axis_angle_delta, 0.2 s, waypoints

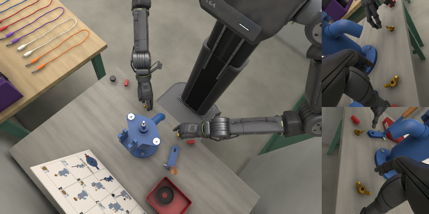R 300 -116 63, 0 0 -100, 57 82 0, 81, tips 12 -11 103, 20 88 105, 6 90 106, -9 34 55, -18 33 50. L 304 113 76, 2 1 -100, -50 86 0, 60, tips 13 10 103, 13 -88 104, 5 -36 62, -8 -33 55, -18 -33 50. Base. Camera 616 144 962, -34 -20 -92, -68 73 9

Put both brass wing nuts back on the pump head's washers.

right position: 0.0 0.0 0.0; rotation: 0.97 0.18 0.18 0.7; gripper: 8.0; thumb: 0.0 0.1 0.0; index: 0.0 0.0 0.1; middle: 0.0 -0.1 0.0; ring: 0.0 0.0 0.0; little: 0.0 0.0 0.0
left position: -0.3 0.1 -1.3; rotation: -0.34 0.60 -0.72 1.8; gripper: 5.9; thumb: 0.0 0.0 0.0; index: 0.0 -0.1 0.0; middle: 0.0 0.0 0.0; ring: 0.0 0.0 -0.1; little: 0.0 0.0 0.0
base: 0.0 0.0 0.0
